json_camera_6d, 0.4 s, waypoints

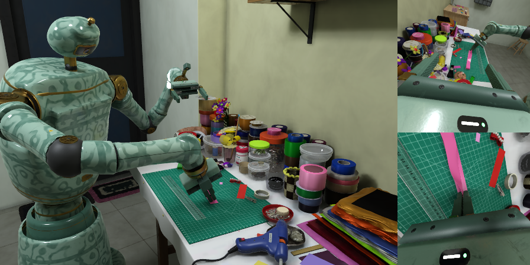R 38 195 964, 34 73 59, 87 -48 9, 2. L -27 -140 1285, 36 54 -76, -93 13 -34, 110. Camera 1252, 0 -96 -29
{"right": {"position": [0.038, 0.195, 0.964], "rotation": [-0.346, -0.484, 0.804, 0.874, -0.477, 0.089], "gripper": 0.002}, "left": {"position": [-0.027, -0.140, 1.285], "rotation": [0.081, -0.833, -0.548, -0.931, 0.134, -0.341], "gripper": 0.110}}

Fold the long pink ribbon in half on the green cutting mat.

{"right": {"position": [0.036, 0.195, 0.964], "rotation": [-0.347, -0.484, 0.804, 0.875, -0.476, 0.091], "gripper": 0.000}, "left": {"position": [-0.027, -0.140, 1.285], "rotation": [0.080, -0.833, -0.547, -0.931, 0.134, -0.341], "gripper": 0.110}}
